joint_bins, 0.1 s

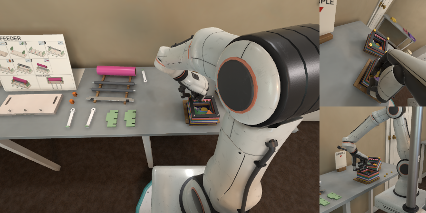R joints -17 8 121 -62 77 103, 510 -5 862, 2 0 -100, 8 -100 0, 0, tips 24 51 154, 26 82 157, 9 62 99, -14 58 88, -31 56 79. Torso joints 417. Base. Head 0 54. Camera 14 156 1473, 58 0 -81, 0 -100 0

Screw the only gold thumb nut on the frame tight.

132 141 110 135 155 143 0 128 129 128 128 127 128 128 128 128 128 128 128 128 128 128 128 128 128 128 128 128
